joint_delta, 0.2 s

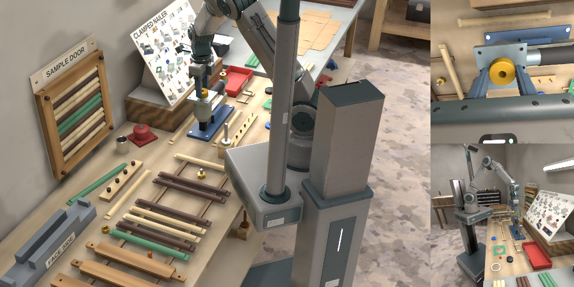R joints -52 32 -36 110 26 46 -46, 493 192 185, 0 0 -100, 74 -67 0, 42. Torso joints 532. Base. Camera -1114 654 1179, 77 -24 -59, -31 -95 -1

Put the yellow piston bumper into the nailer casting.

R501501501501501498499490 B500500500
